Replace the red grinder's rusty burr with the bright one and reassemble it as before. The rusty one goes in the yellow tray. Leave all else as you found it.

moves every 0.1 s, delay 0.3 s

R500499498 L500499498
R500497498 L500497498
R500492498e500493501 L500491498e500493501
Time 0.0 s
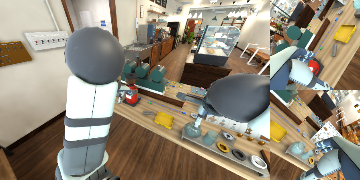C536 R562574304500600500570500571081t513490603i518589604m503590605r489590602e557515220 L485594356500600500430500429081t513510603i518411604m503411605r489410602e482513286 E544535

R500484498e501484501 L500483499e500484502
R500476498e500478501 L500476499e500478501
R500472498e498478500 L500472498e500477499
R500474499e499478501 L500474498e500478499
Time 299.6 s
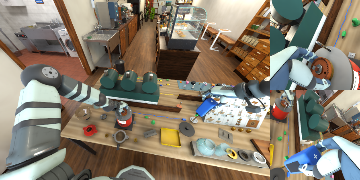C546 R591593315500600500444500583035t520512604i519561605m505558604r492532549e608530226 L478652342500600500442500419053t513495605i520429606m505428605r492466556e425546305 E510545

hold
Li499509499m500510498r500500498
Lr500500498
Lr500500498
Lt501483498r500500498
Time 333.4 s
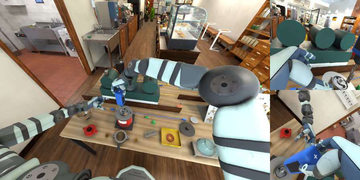C546 R477599340501600498404501527035t520512604i519561605m505558604r492532549e547535281 L448632344590544496491507401049t513502605i513419606m505463562r491466555e376582262 E510545

hold
L500500498500500501500
hold
L501498499
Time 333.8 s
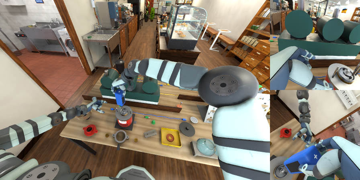C546 R477599340501600498404501527035t520512604i519561605m505558604r492532549e547535282 L445637342587549499499500400049t513502605i513419606m505463562r491466555e376581261 E510545

hold
hold
hold
hold
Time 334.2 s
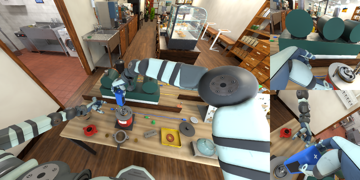C546 R477599340501600498404501527035t520512604i519561605m505558604r492532549e547535281 L445638342586550499499500400049t513502605i513419606m505463562r491466555e376581260 E510545

L501499498
R501498499
hold
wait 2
R502500498
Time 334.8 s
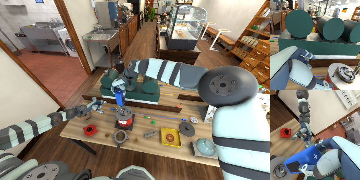C546 R477599340501600498404501527035t520512604i519561605m505558604r492532549e547535282 L445637342586550499499500400049t513502605i513419606m505463562r491466555e376581260 E510545

R502502497
hold
hold
hold
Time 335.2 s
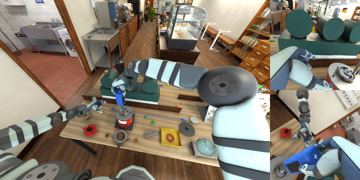C546 R478600340501600498404501527035t520512604i519561605m505558604r492532549e547535282 L445637342586550499499500400049t513502605i513419606m505463562r491466555e376581260 E510545

hold
hold
R502499498
R502502498
